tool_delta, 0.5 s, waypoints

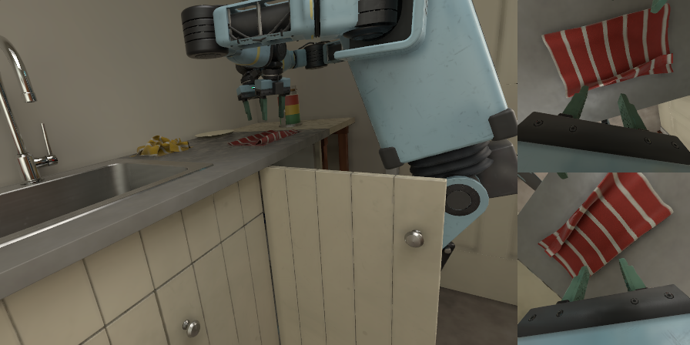R -15 68 1098, 9 98 -17, -90 1 -43, 55. L 43 63 956, -8 98 16, 90 0 44, 55. Base. Camera 1064, -3 26 96, 99 12 0

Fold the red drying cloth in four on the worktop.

R515533538511504444500 L539521543511504444500
